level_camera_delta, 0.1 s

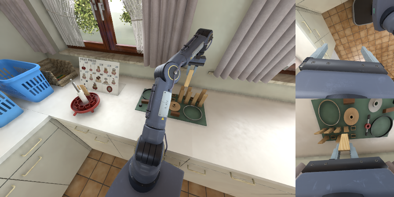R 293 372 596, 0 100 0, -97 0 26, 27. L -503 279 -17, 1 100 0, 75 -1 -66, 110. Base. Head -64 46. Camera 663, 0 72 69, 100 0 0

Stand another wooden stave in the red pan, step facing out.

R499500500500500500473 L499500501 B549508501 E499500
